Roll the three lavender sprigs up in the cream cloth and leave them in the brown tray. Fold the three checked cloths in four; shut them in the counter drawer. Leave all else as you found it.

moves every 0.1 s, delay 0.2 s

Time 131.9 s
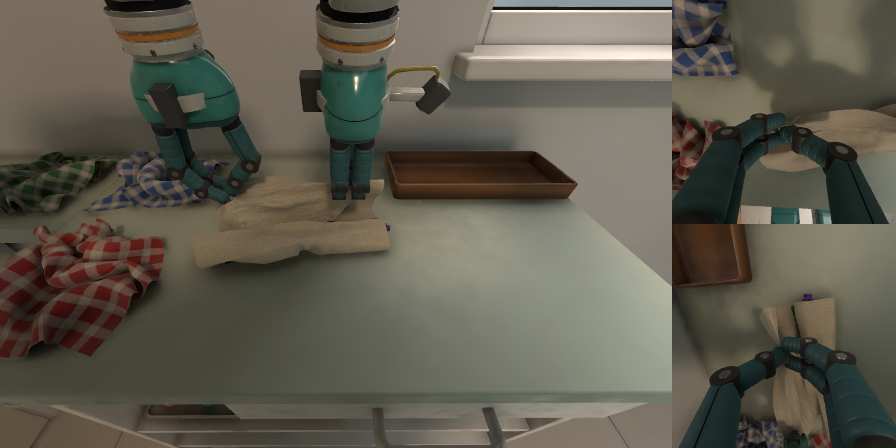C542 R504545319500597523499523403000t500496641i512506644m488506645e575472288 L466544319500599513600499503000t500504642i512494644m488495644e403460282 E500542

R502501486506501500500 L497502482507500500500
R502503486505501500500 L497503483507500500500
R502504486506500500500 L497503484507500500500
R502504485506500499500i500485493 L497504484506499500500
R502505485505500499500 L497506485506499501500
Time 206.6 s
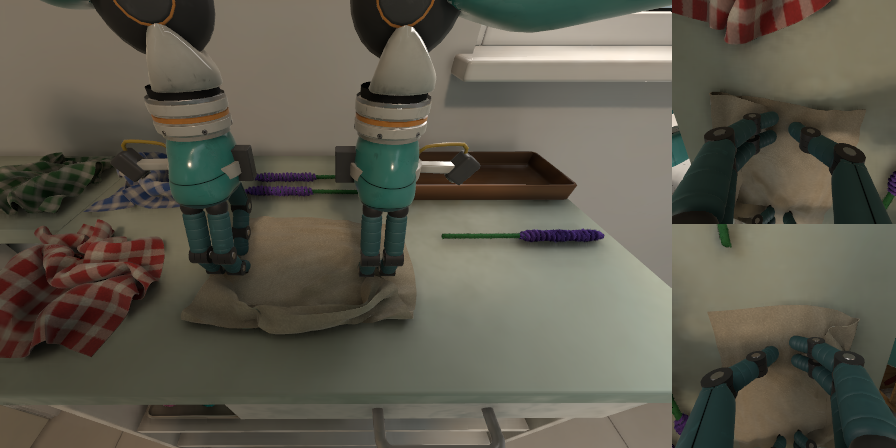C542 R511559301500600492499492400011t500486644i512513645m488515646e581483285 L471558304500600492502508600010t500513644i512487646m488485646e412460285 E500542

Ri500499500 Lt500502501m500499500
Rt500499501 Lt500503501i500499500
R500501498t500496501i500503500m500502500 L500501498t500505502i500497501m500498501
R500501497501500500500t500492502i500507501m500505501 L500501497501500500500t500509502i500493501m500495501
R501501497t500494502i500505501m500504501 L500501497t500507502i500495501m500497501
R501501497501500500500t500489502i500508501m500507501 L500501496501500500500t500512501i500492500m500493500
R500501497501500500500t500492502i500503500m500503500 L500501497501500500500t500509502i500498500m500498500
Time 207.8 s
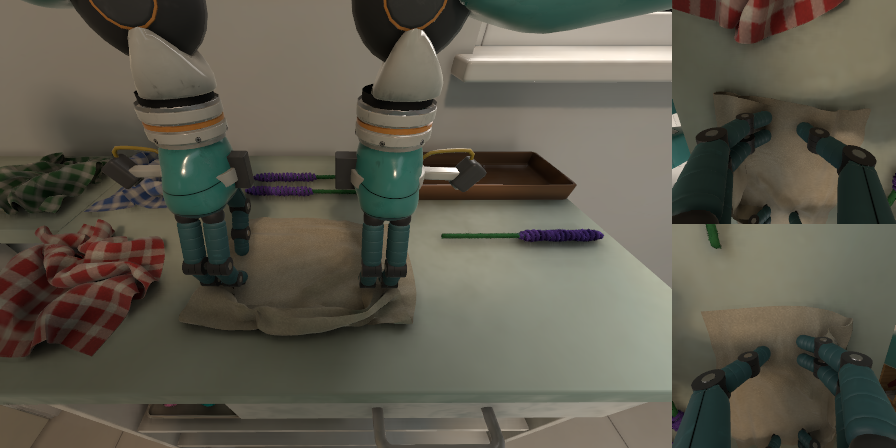C542 R511559299500600495499495400030t500475645i512522647m488523647e582482285 L471558302500600495502505600030t500524645i512478647m488477647e411460285 E500542

R500502498i500504500 L500502498t500511501
R500502498500500500500t500489500i500506500m500506500 L500502497500500501500t500512501i500494500m500494500
R501502498t500492500i500505500m500505500 L500502497t500510500i500495500m500495500
R501502497t500492500i500505500m500506500 L499502497500500500500t500508500i500495500m500495500
R500502497500500500500t500493500i500506500m500506500 L499502497t500507500i500494500m500494500
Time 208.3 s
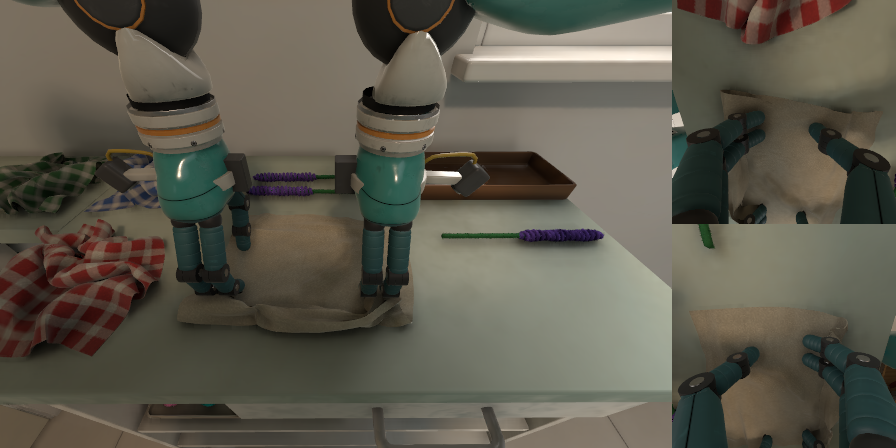C542 R511559298500600496499496400049t500463645i512529647m488529647e583483285 L471558300500600496501504600050t500538645i512470647m488471647e410459285 E500542

R500501497t500495500m500506500 L499502497
R500501497t500495500i500506500m500508500 L499502497t500504500i500494500m500494500
R500501498t500497500m500508500e499497502 L499502497i500496500
R500501497t500497500i500506500m500510499 L500502497t500503500i500495500m500495500
R500501497501500500500i500504500m500508499 L500501497
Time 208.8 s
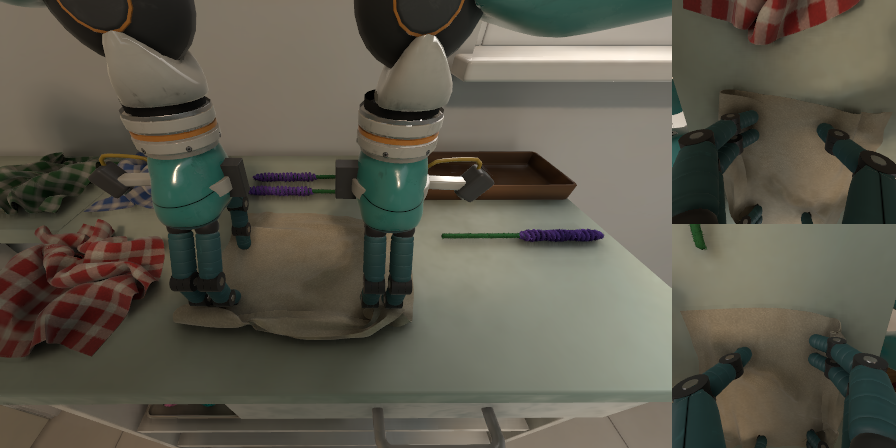C542 R511559296500600497499497400064t500455645i512536647m488536647e583483284 L471558299500600497501503600065t500546645i512463647m488464647e410459285 E500542

R500501497t500497500i500505500m500508499 L499501496500500500500t500502501i500495500m500495500
R500501497t500499500i500505500m500502500 L499501496
Rt500502501i500505500m500499501 L500501497t500499501
R500501499t500504501i500505500 Lt500497500
Rt500502500i500501500m500499500 Li500502500m500502500
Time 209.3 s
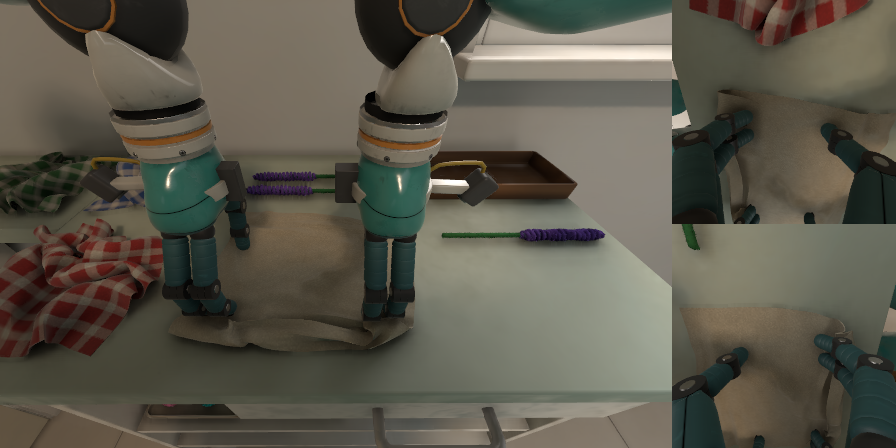C542 R511559294500600498499497400076t500451645i512541647m488547646e583482285 L470558297500600498502502600076t500550645i512457647m488458647e409459285 E500542

R500501499t500505500i500496500m500497500 Lt500493500i500504500m500504500
Rt500505500i500494500m500496500
Li500504500m500504500
Rt500504500i500496500m500497500 Lt500496500
Ri500497500 Li500502500
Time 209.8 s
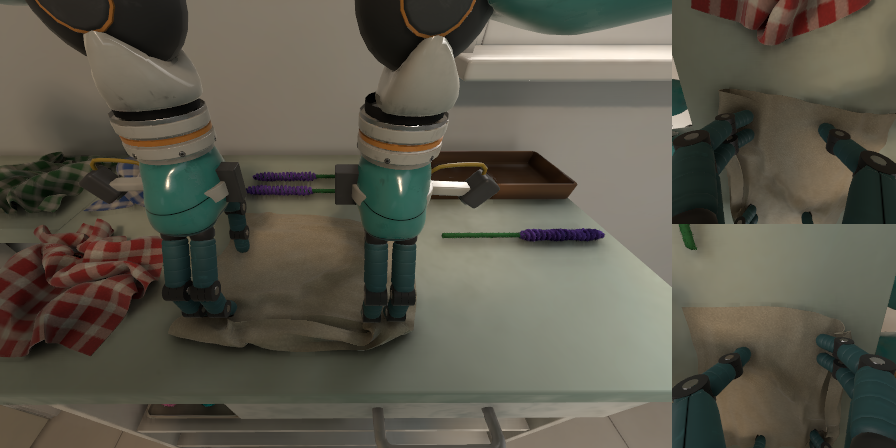C542 R511559294500600498499498400071t500455645i512542647m488544646e584482285 L471558297500600498501502600070t500546645i512459647m488459647e409459285 E500542

Rm500498500 Li500502500m500502500
Ri500498500m500498500
hold
Ri500500499m500499500 Lt500499500i500499500m500499500
R500501499t500501500i500502500 L499502498i500498500m500498500
R500501498t500493500i500510500m500507500 L499501497t500506500i500490500m500490500
R500501497t500499500i500504500m500501500 L500501496t500499500i500496500m500496500
R500501496t500490500i500511500m500510500 L500501496t500507500i500490500m500490500
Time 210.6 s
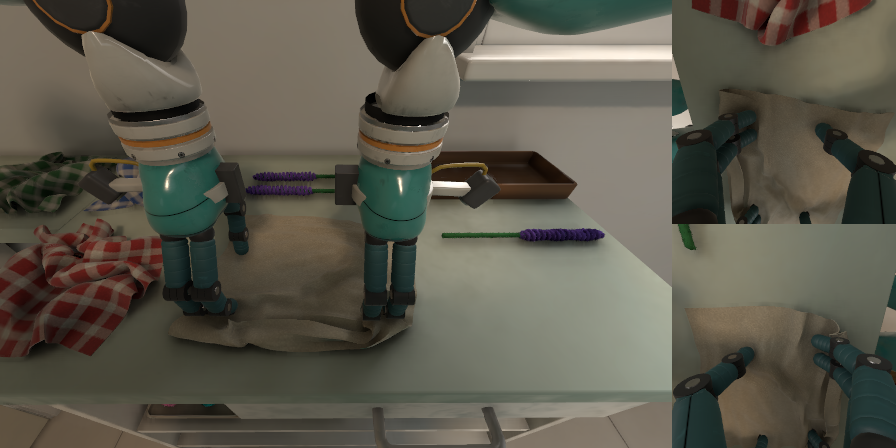C542 R511559294500600498499498400064t500458645i512538646m488541646e584482285 L470558297500600498501502600065t500544645i512461647m488461647e409459285 E500542

R500501497t500496500i500502500m500504500 L500501497t500502501i500498500m500498500
R500501497t500487500i500510500m500513500 L499501497t500511500i500490500m500490500
R500501498t500494500i500502500m500506500 L499501497t500506500i500498500m500498500
R500501498t500487499i500509500m500514499 L500502497500500500500t500513499i500491500m500491500
R500501498t500494499i500502500m500507499 L500502498t500506500i500499500m500499500
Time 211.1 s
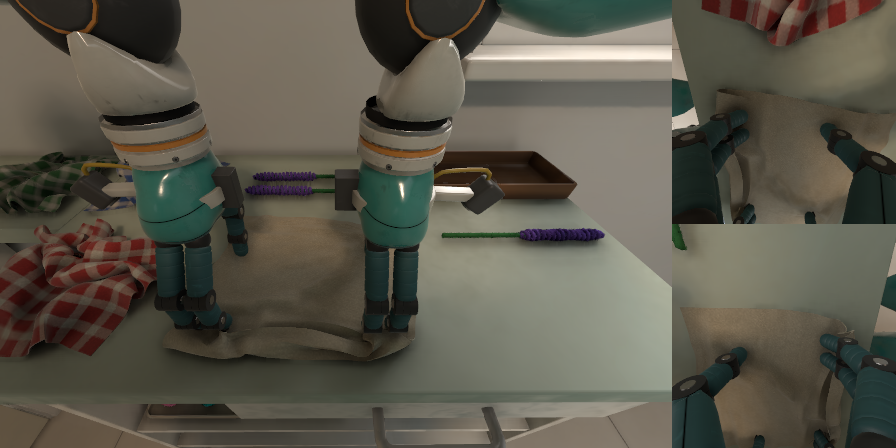C542 R511559292500600498499498400085t500448646i512549647m488551647e584482285 L470558295500600498502502600083t500552646i512451647m488451647e409458285 E500542

R500501497t500488499i500509500m500513499 L500501497t500512499i500492500m500492500
R500501497t500495499i500503500m500502500 L500501497t500504499i500499499m500499499
R500501497t500491499i500511500m500503501 L500501498t500509498i500492499m500492499
R500500497501500500500t500499500i500507500m500496501 L500501498t500503499i500498499m500498499
R500500497t500497500i500513499m500501500 L500500497t500509499i500492500m500492500
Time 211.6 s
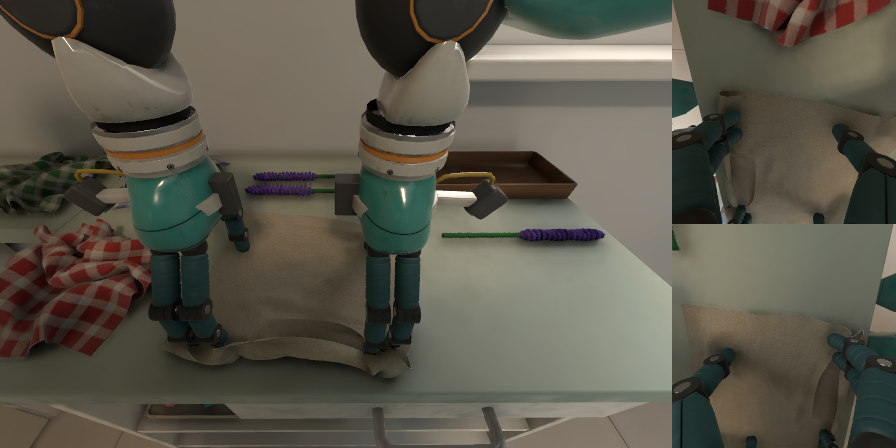C542 R511559290500600498499498400105t500436645i512555647m488562646e584482285 L470558293500600498502502600101t500563645i512445647m488445647e409459284 E500542

R500501497t500503501i500508499m500499500 L500500497t500504500i500499500m500499500
R500501497t500499501i500507499m500505500 L500500497t500507499i500493500m500493500
R500500497t500501501i500499500m500503500 L500500497t500496502i500499500m500499500
R500500497t500496500i500501500m500508500 L500500497t500499502i500492500m500493500
R500501497t500499500i500499500m500502500 L500500497t500495502i500498500m500498500
